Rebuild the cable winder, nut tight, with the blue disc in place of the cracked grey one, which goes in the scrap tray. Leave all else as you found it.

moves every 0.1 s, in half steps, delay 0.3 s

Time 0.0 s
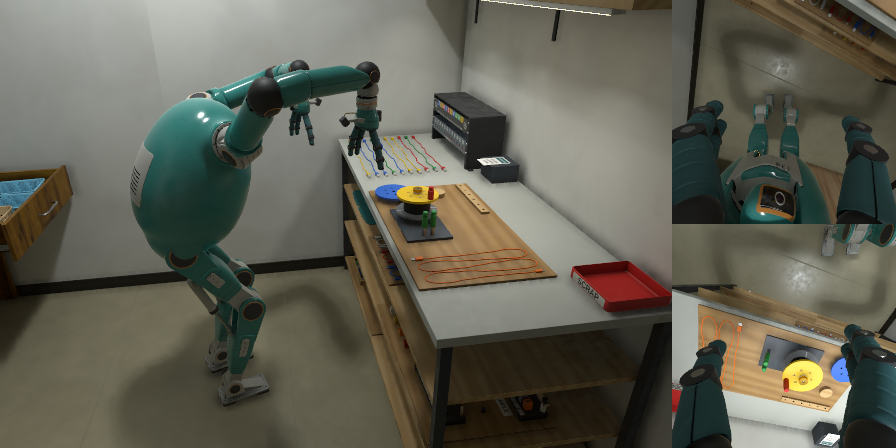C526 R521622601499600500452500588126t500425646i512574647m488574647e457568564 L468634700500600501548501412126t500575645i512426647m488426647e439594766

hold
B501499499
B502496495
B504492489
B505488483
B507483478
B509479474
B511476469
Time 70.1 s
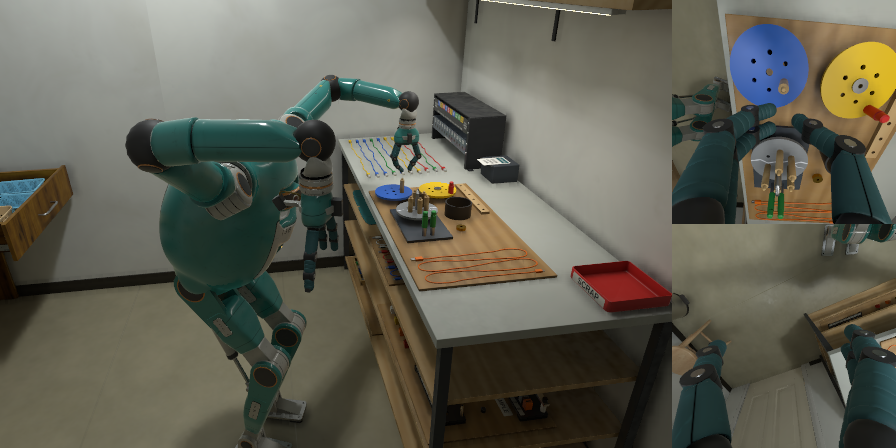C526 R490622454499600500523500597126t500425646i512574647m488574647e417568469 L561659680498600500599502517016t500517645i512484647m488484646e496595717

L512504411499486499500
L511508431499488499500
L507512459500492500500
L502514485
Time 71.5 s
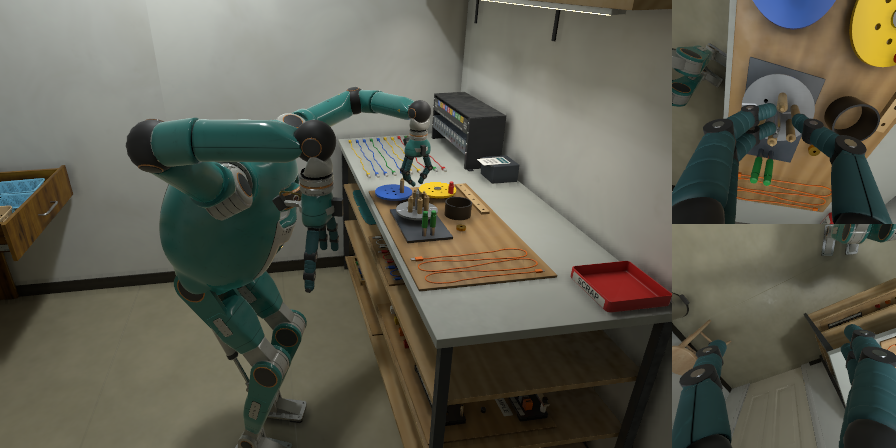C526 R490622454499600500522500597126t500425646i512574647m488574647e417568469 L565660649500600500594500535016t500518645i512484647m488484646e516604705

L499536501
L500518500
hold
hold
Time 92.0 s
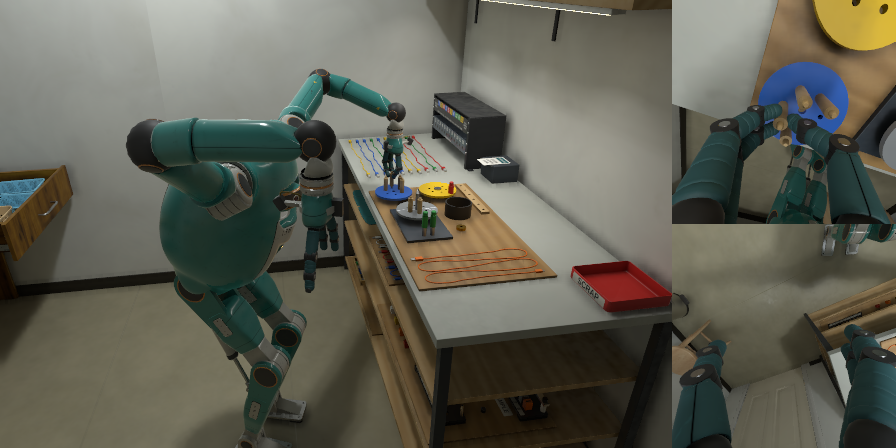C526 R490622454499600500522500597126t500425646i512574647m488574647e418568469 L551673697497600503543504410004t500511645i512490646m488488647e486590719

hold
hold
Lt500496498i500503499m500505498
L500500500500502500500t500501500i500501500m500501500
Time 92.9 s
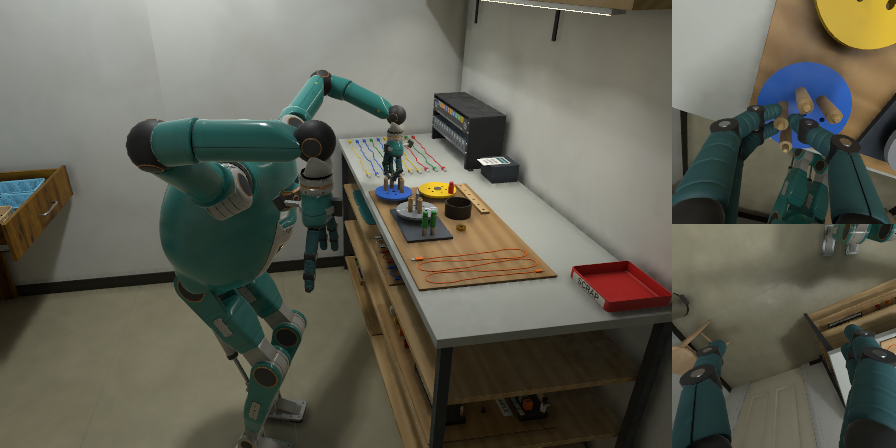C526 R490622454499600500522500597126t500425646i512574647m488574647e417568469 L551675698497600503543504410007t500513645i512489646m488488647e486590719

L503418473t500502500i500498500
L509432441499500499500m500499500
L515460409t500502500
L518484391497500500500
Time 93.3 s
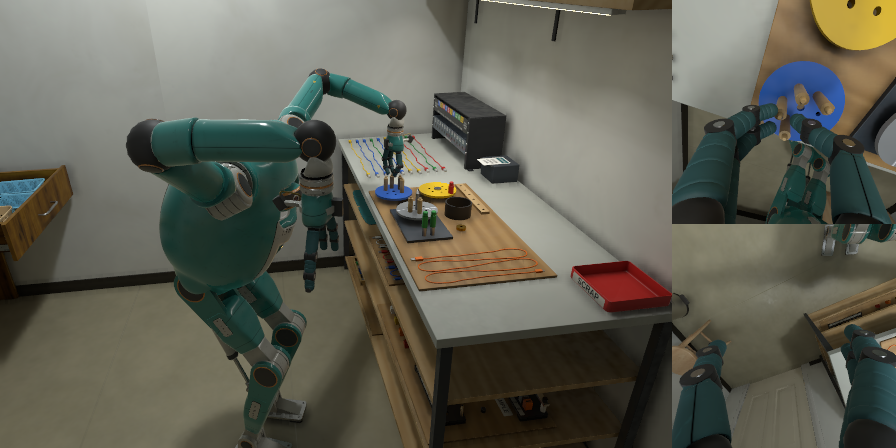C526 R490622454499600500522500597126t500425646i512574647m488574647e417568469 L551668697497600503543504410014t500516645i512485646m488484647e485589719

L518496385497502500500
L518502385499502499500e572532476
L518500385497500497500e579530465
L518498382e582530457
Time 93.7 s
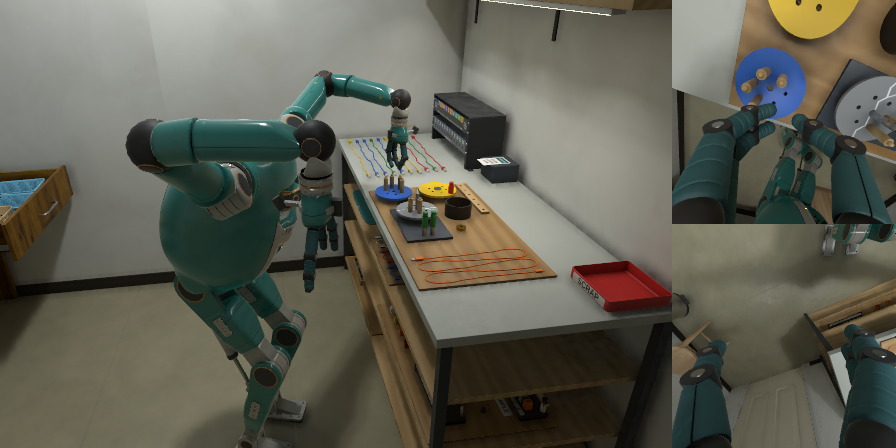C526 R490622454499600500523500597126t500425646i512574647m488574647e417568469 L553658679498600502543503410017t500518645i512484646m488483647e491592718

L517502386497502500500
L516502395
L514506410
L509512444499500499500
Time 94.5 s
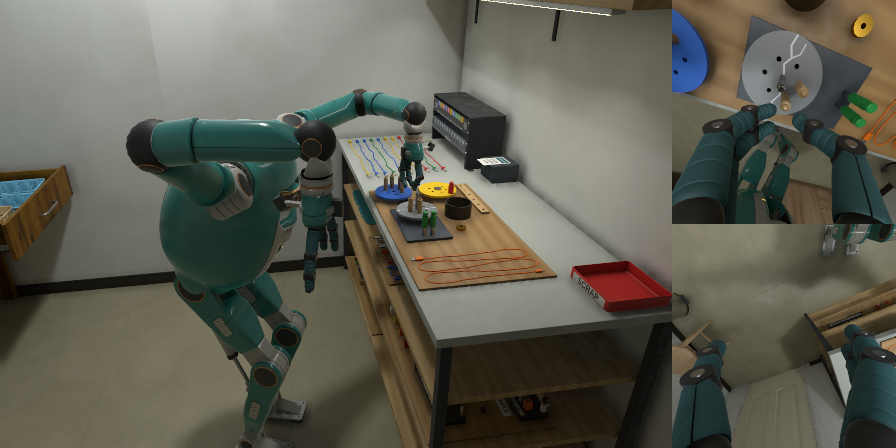C526 R491623454499600500522500597126t500425646i512574647m488574647e418568469 L560659636500600501542501409017t500518645i512484646m488483647e521605700

hold
hold
hold
hold
L501514501
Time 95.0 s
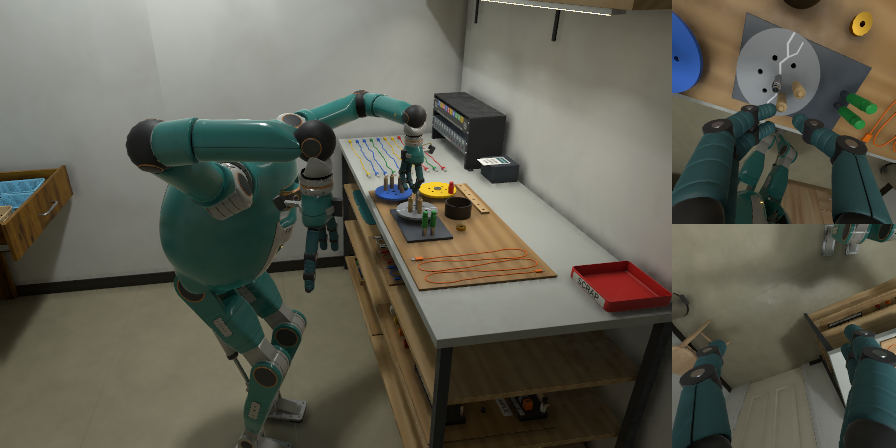C526 R490622454499600500523500597126t500425646i512574647m488574647e417568469 L560660635500600500542500409017t500518645i512484646m488483647e522605700

L501528501
L500544503500502500500
L499548501
L500536500
L500518500
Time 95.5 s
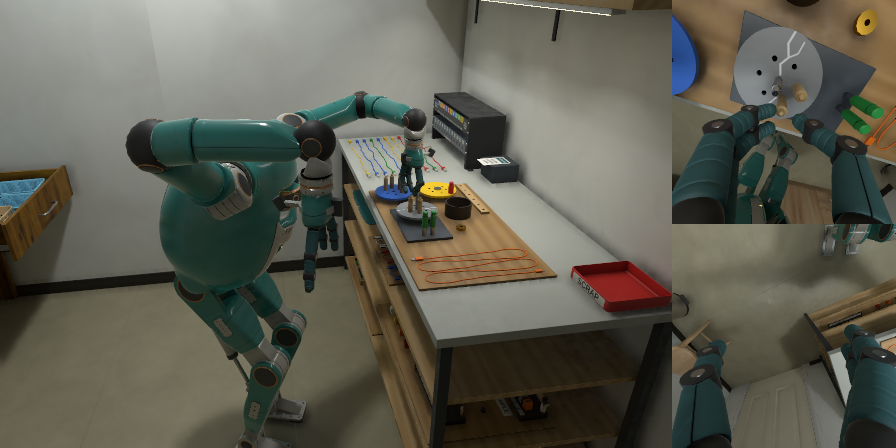C526 R490622454499600500523500597126t500425646i512574647m488574647e417568469 L560664635500600500542500409017t500518645i512484646m488483647e522606700

L500506500
hold
hold
L500500500500498500500t500496500i500504500m500506499
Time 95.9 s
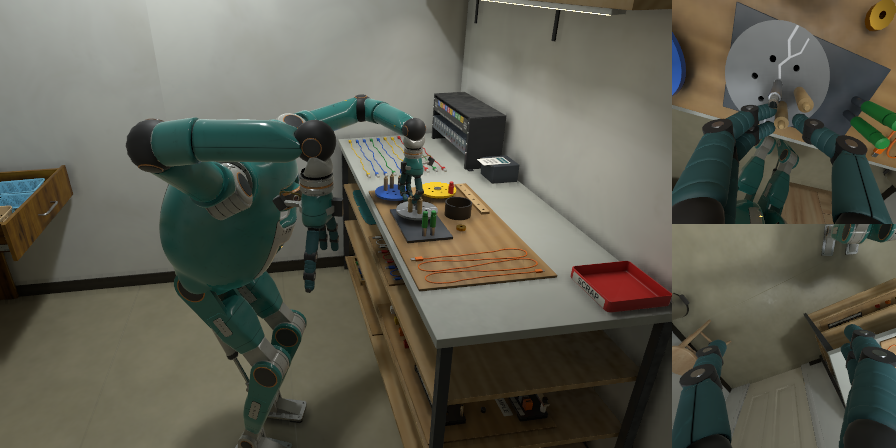C526 R490622454499600500522500597126t500425646i512574647m488574647e417568469 L560671635500600500541500409017t500518645i512484646m488483647e522609700

hold
Lt500496500i500504500
Lt500496500i500504500m500505500
Lt500496500i500504500
L500498500t500501500i500505500m500499500
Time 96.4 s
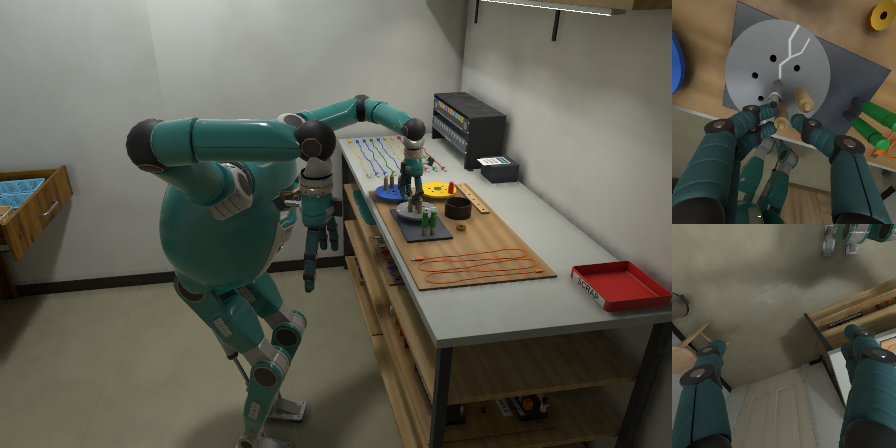C526 R490622454499600500522500597126t500425646i512574647m488574647e417568469 L560671635500600500542500409012t500515645i512486646m488487646e522609700

L500490500t500497499i500502499m500502499
L501476501t500492497i500504498m500505498
L500446506t500491496m500505498
L496426514500496500500i500504498
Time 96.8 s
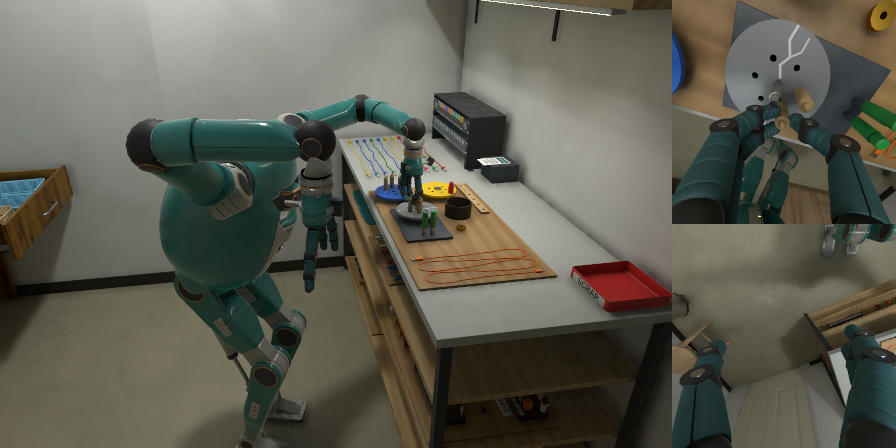C526 R490622454499600500522500597126t500425646i512574647m488574647e417568469 L560670635500600500542500409008t500514646i512489647m488489647e522609700

L492438542499482501500t500493497i500506497m500506498
L487464573499468501500i500507497
L484484594500460500500t500494498
L484494605500456500500
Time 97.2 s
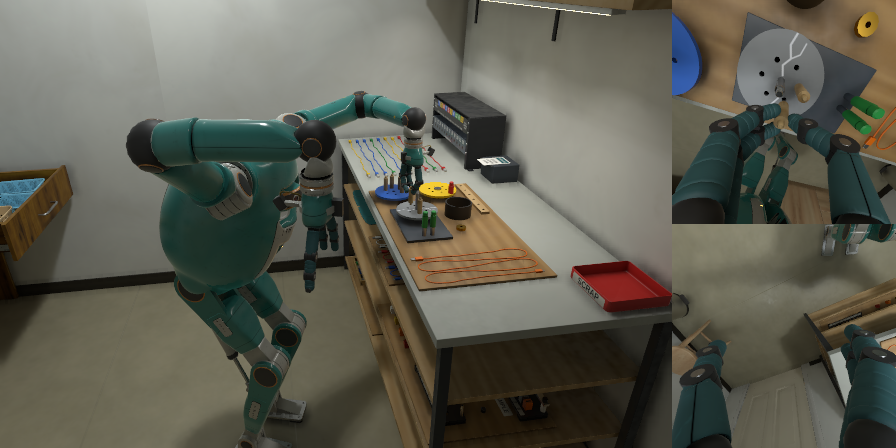C526 R490622454499600500522500597126t500425646i512574647m488574647e417568469 L560660637500600500543500410005t500512645i512488647m488489646e520606701

L482500607500454500500
L482502607500454500500
L484512602501456501500
L486526593501460501500
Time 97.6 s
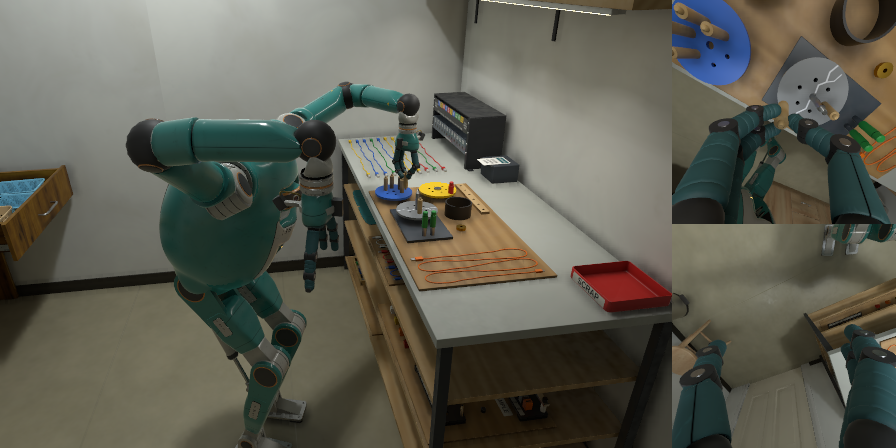C526 R490622454499600500522500597126t500425646i512574647m488574647e417568469 L557655655500600499566499425005t500512645i512489646m488490646e507599711

L490548565501472499500
L495560537501484499500
L498550515500492500500
L500528506
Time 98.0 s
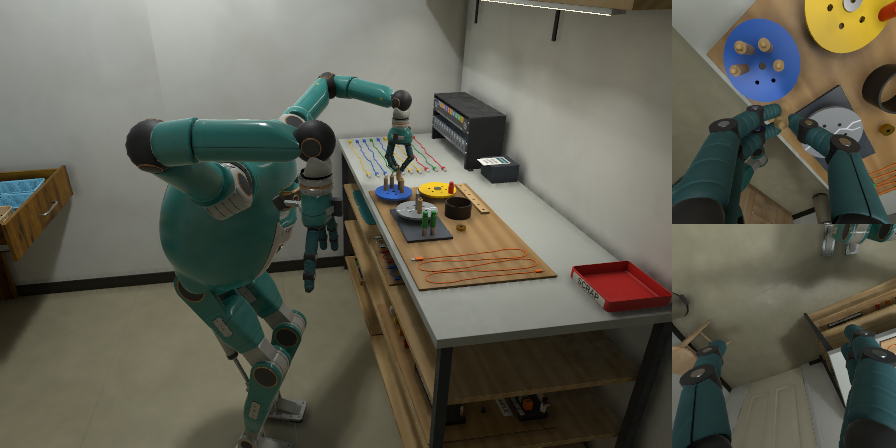C526 R490622454499600500523500597126t500425646i512574647m488574647e417568469 L554658677500600500587500450005t500512645i512489646m488490646e491592718

L500512500
hold
hold
hold
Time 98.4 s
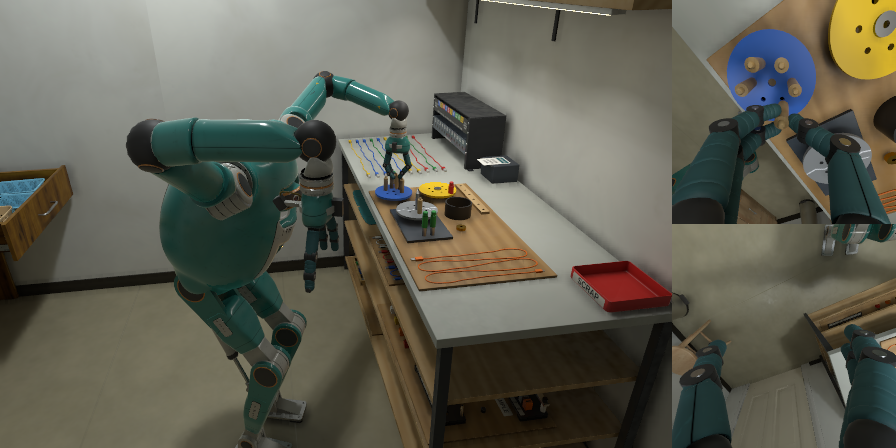C526 R491622454499600500522500597126t500425646i512574647m488574647e417568469 L553668682500600500590500457005t500512645i512489646m488490646e489592718

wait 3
L500508500500500503500
L501518501502500506500
L501526501
L501528501
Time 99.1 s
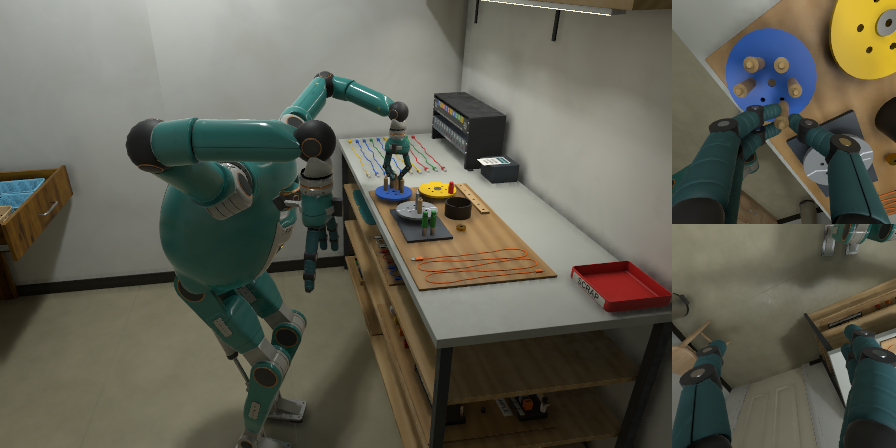C526 R490622454499600500522500597126t500425646i512574647m488574647e417568469 L553669682500600500590500457005t500512645i512489646m488490646e489592718

L500520500
L499510499
hold
hold
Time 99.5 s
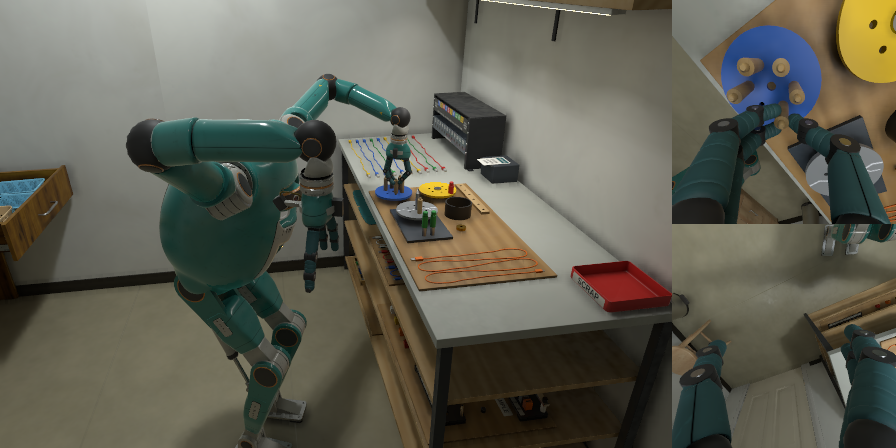C526 R490622454499600500522500597126t500425646i512574647m488574647e417568469 L553674682498600501590502457005t500512645i512489646m488490646e492594718

hold
Lt500496499i500503499m500502499
L501500501500498500500t500499500i500501500m500501500
Lt500501500i500498500m500498500
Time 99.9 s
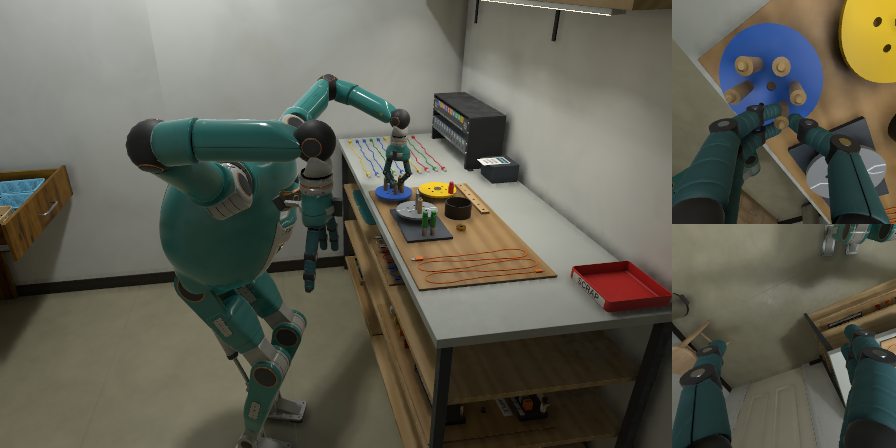C526 R490622454499600500522500597126t500425646i512574647m488574647e417568469 L553675682498600501590502457005t500512645i512489646m488490646e492594718

L500498500t500503500i500497500m500497500
L500490500t500504500i500496500m500496500
L499476499500502500500
L500450494m500497500
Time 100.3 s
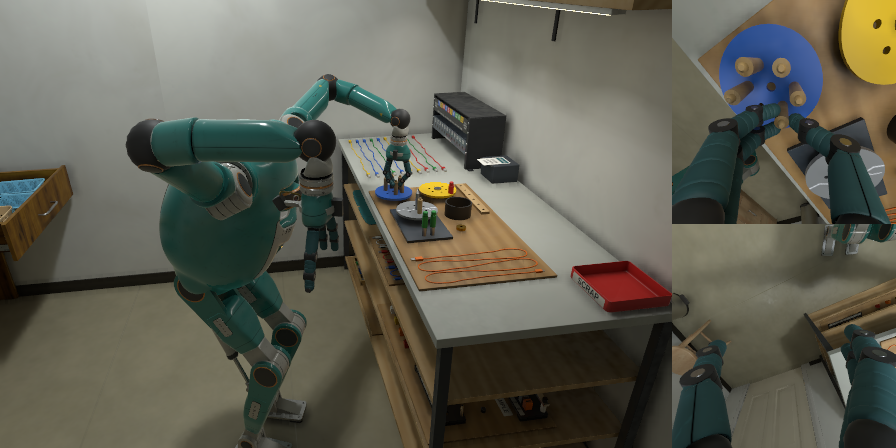C526 R490622454499600500522500597126t500425646i512574647m488574647e417568469 L553675682498600501591502458008t500513646i512488647m488489646e492594718

L504428486500498500500m500497500
L514430461500494500500t500501500i500499500
L521450433500488500500
L528474414500486500500e565528477
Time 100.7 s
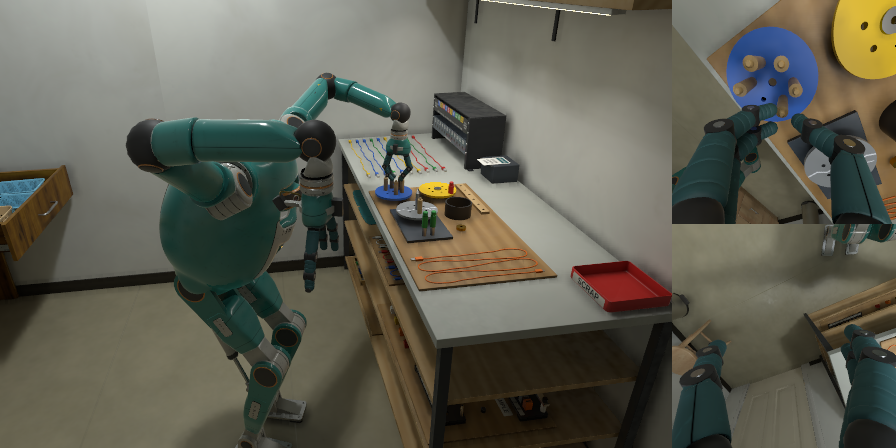C526 R490622454499600500522500597126t500425646i512574647m488574647e417568469 L553667681498600501590502457015t500517646i512484647m488485646e491593718

L530492404499484499500e573526468
L532500400499484499500
L530502401500482500500
L533500401499482499500
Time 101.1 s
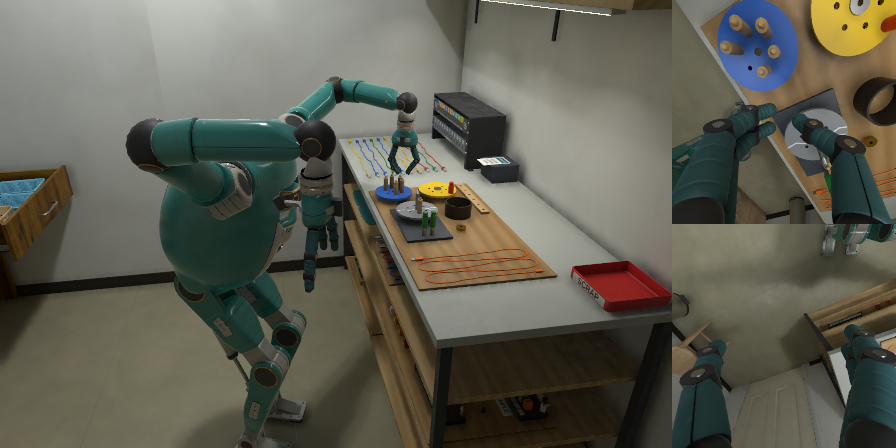C526 R490622454499600500523500597126t500425646i512574647m488574647e417568469 L558658667498600501594502465017t500518646i512484647m488483646e499596715

L531500403499484499500
L526504415499486499500
L521508430499488499500
L512512460
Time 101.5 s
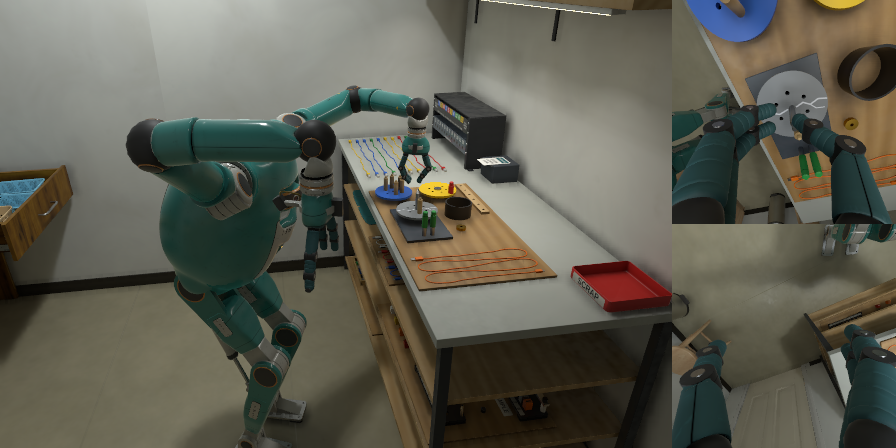C526 R490622454499600500522500597126t500425646i512574647m488574647e417568469 L564658645499600500597501478017t500518646i512484647m488483646e516602705

L505512485
L500508497
L500504500500498500500
hold
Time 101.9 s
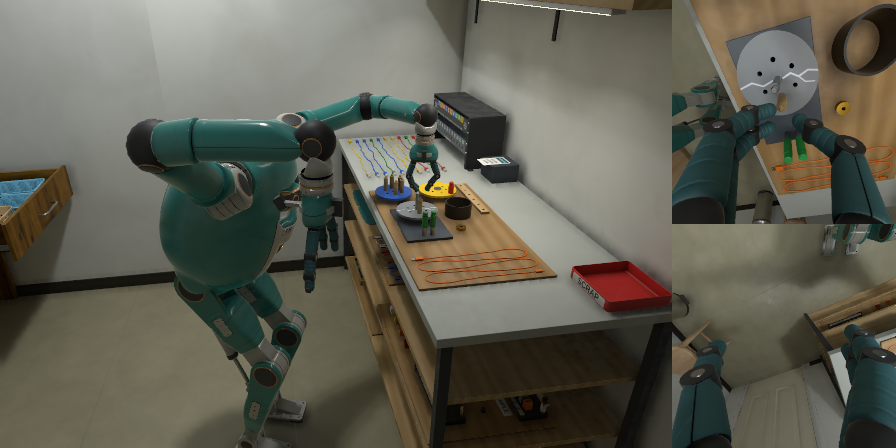C526 R491622454499600500522500597126t500425646i512574647m488574647e417568469 L568659633500600500599500484017t500518646i512484647m488483646e526607695

L499500501500500500500
hold
hold
hold
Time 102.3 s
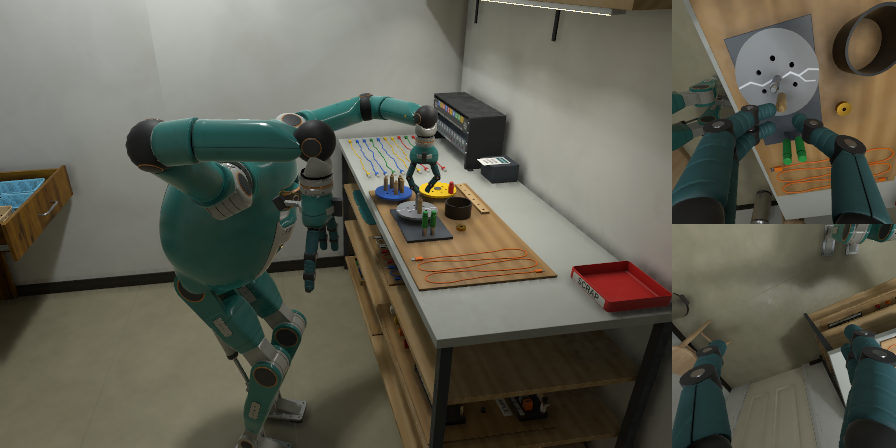C526 R490622454499600500523500597126t500425646i512574647m488574647e417568469 L568660633500600500599500485017t500518646i512484647m488483646e526607695

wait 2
L501514501
L501530501
L500544500
L499548499e498512504
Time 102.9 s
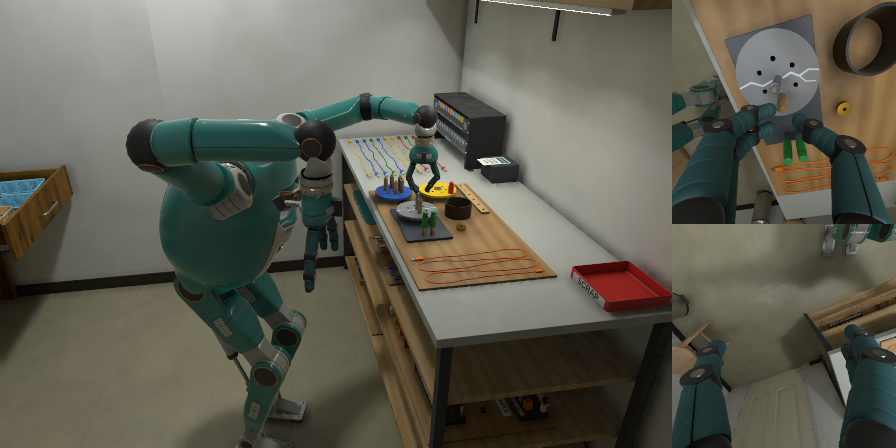C526 R490622454499600500522500597126t500425646i512574647m488574647e417568469 L568660633500600500599500485017t500518646i512484647m488483646e526607695

L500536500e500504500
L500518500e500502500
L500506500
hold
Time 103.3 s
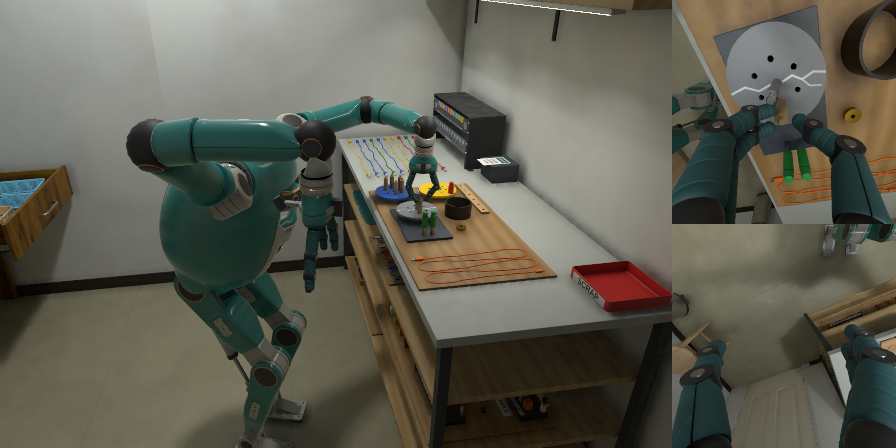C526 R491623454499600500522500597126t500425646i512574647m488574647e418568469 L568670633500600500599500485017t500518646i512484647m488483646e526610695

hold
Lt500495500i500504500m500504500
L500500500500498500500i500505500m500505500
Lt500495500i500505500
Lt500495500i500505500m500505500
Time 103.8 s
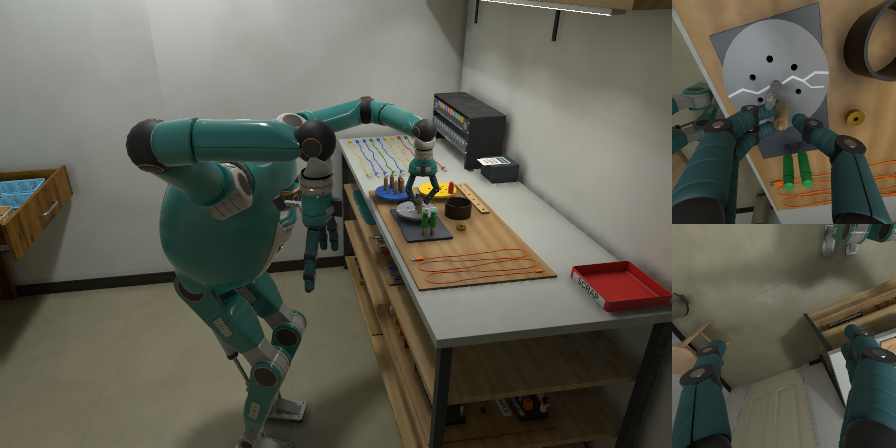C526 R490622454499600500522500597126t500425646i512574647m488574647e417568469 L568671633500600500599500485017t500518646i512484647m488483646e526610695

Lt500499500i500505500m500505500
L500498500t500497498i500502499m500502499
L500488500t500493496i500505497m500505497
L500474500500502500500t500488494i500507496m500507496
L500444500
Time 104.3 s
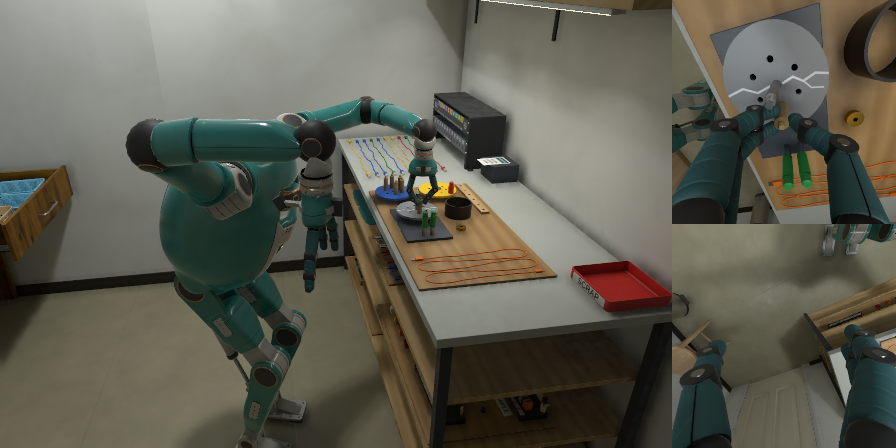C526 R490622454499600500522500597126t500425646i512574647m488574647e417568469 L568671633500600500599500486007t500513646i512489647m488488647e526610695

L500418500t500490496
L498408504m500508497
L495416512500498500500
L482444540500490500500
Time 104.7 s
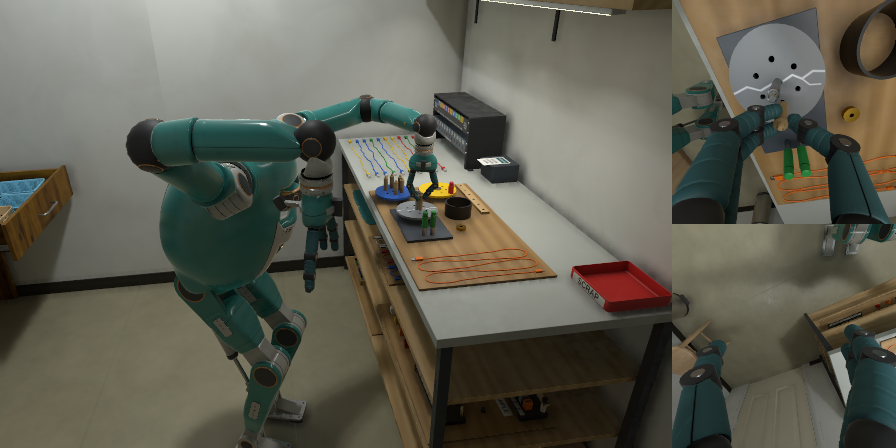C526 R491622454499600500522500597126t500425646i512574647m488574647e417568469 L568665633500600500599500485005t500511645i512490646m488489646e526608695

L470476569500480500500
L461494588500476500500
L459498595500476500500
L457500599501474501500
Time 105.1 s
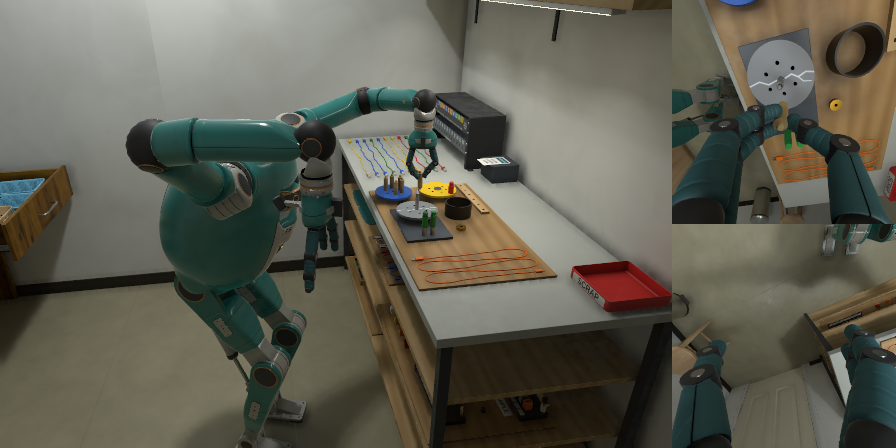C526 R491623454499600500523500597126t500425646i512574647m488574647e417568469 L566648637500600500599500488004t500511645i512490646m488488646e523601697

L459502598501474501500
L457500599500474500500
L456500598500474500500
L459504592500476500500
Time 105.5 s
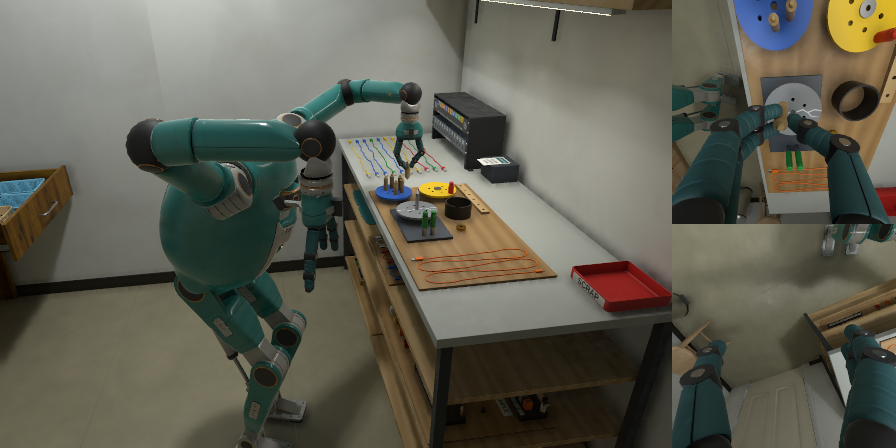C526 R490622454499600500522500597126t500425646i512574647m488574647e417568469 L558647657500600500600500507004t500511645i512490646m488488646e506597711

L464514583501480501500
L478542557503486500500e454488509
L490570528501492499500
L498582510
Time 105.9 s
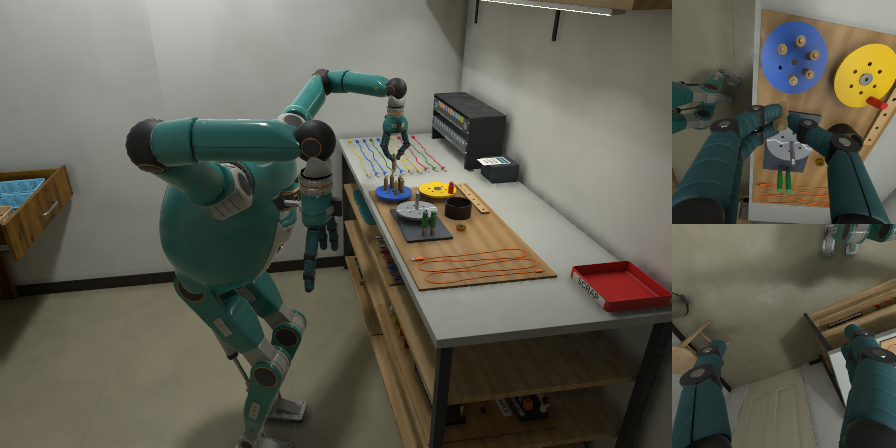C526 R490622454499600500522500597126t500425646i512574647m488574647e417568469 L549648678501600500597500525004t500511645i512490646m488488646e486589719

L500578503
L500556500
L500530500
L500510500500500500500
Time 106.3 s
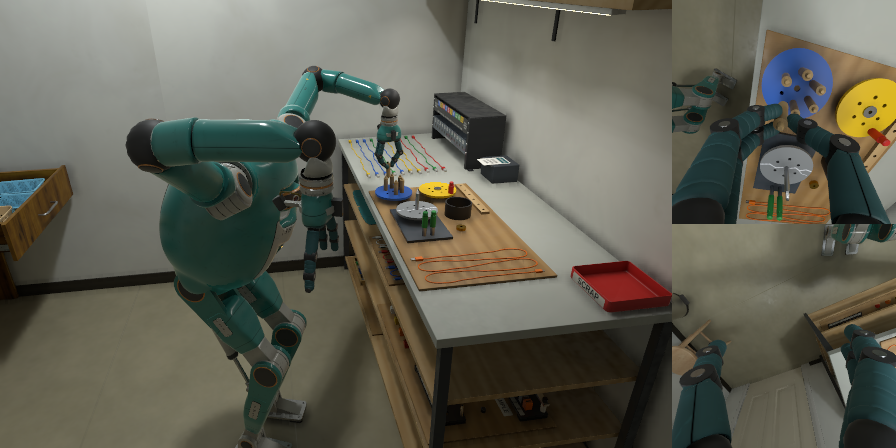C526 R490622454499600500522500597126t500425646i512574647m488574647e417568469 L546660686501600500595499532004t500511645i512490646m488488646e480587720

hold
hold
hold
hold
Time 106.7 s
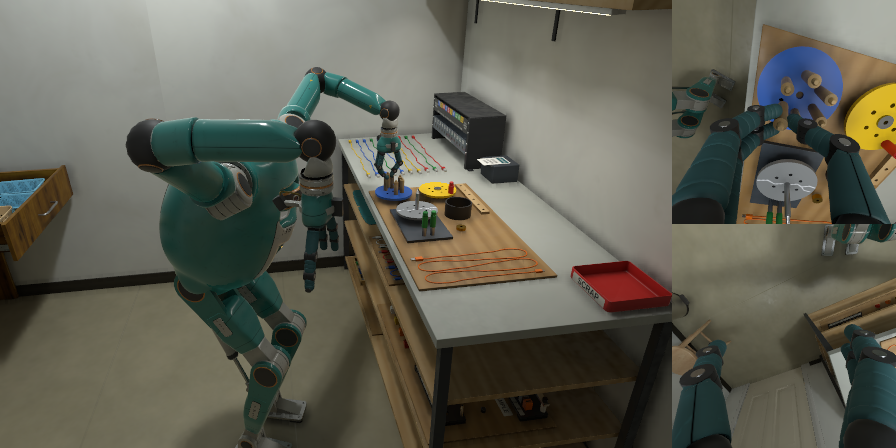C526 R490622454499600500522500597126t500425646i512574647m488574647e417568469 L546668686501600500595499532004t500511645i512490646m488488646e482588720

hold
L501508501497500503500
L500516503494500505500
L500526503494500505500
L501530501
L500524500
L500512500
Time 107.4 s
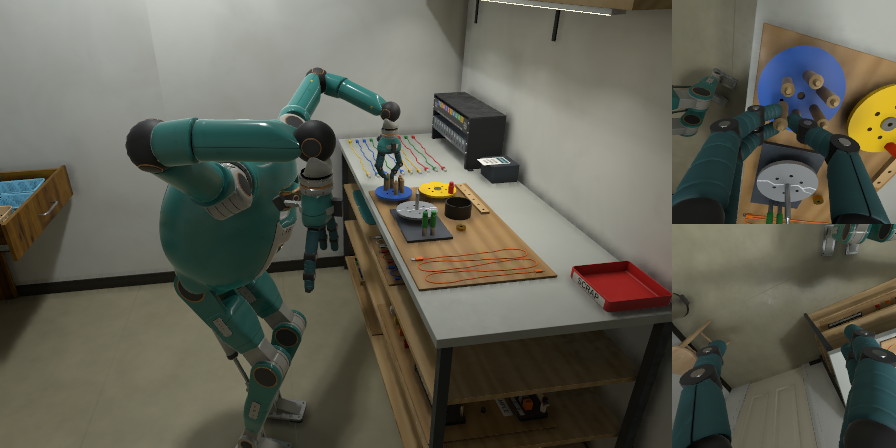C526 R490622454499600500523500597126t500425646i512574647m488574647e417568469 L546670686498600498595502532004t500511645i512490646m488488646e483589720

hold
hold
hold
Lt500496498i500503499m500505498
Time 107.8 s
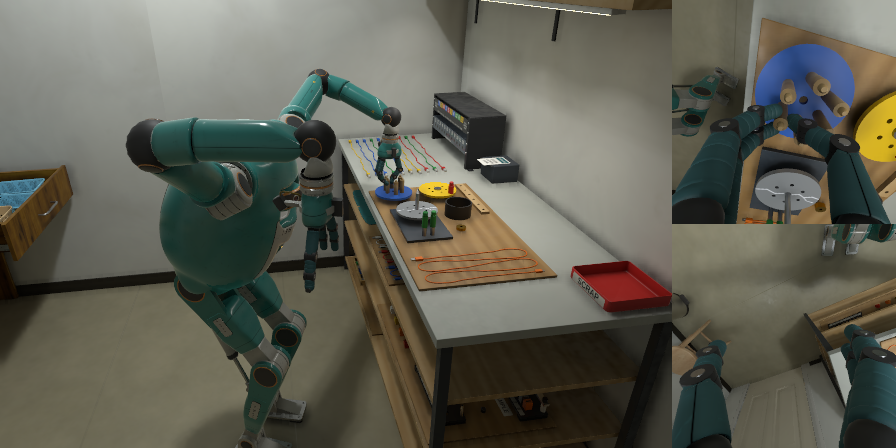C526 R490622454499600500522500597126t500425646i512574647m488574647e417568469 L546675686497600497595503532004t500511645i512490646m488488646e484590719

L500500500501502501500t500501500i500501500m500501500
Lt500502500i500498500m500498500
L500498500t500502500i500497500m500497500
L500488500t500503500i500496500m500496500
L501472499499498499500
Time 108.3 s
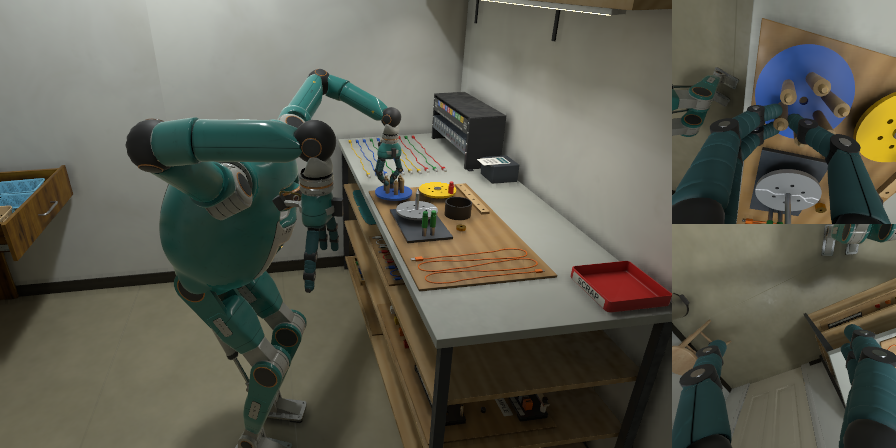C526 R490622454499600500522500597126t500425646i512574647m488574647e417568469 L546675686497600497595504532005t500512645i512490646m488488646e484590719

L503440492499500499500i500497500
L510418478500506500500t500501500
L524430449500516500500t500502500i500498500
L536456420500524500500
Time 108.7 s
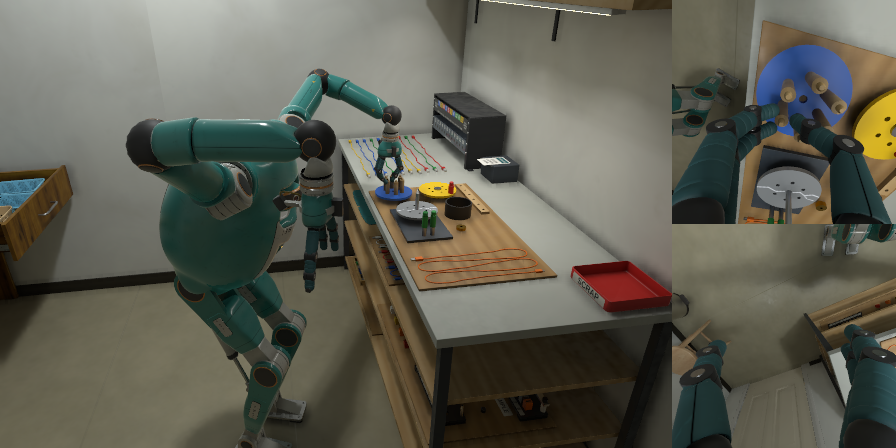C526 R490622454499600500522500597126t500425646i512574647m488574647e417568469 L546672686497600497595504532012t500515645i512486646m488485646e484589720

L546482404501528499500m500499500
L547494397501530499500
L549500395501530499500e598536456
L547500397503530497500e594528446
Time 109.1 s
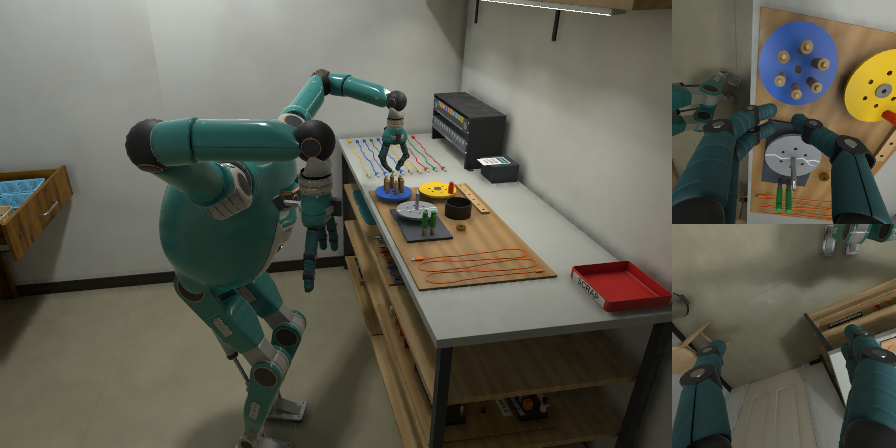C526 R490622454499600500523500597126t500425646i512574647m488574647e417568469 L549659679497600497597503524015t500517645i512484646m488484646e489591718

L544500405502528496500e584530444
L538502419500524497500e568526447
L525506446500516500500
L512508474500508500500
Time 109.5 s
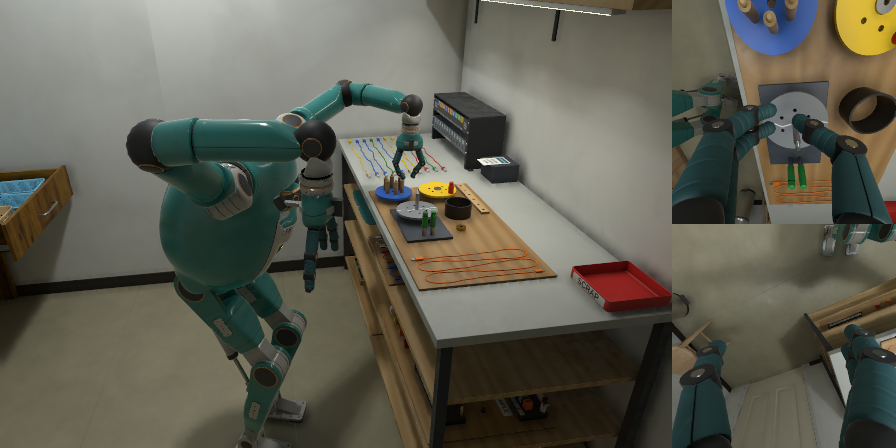C526 R490622454499600500522500597126t500425646i512574647m488574647e418568469 L560657654499600500600501499017t500518645i512484646m488483646e510599709

L503506492
hold
hold
hold
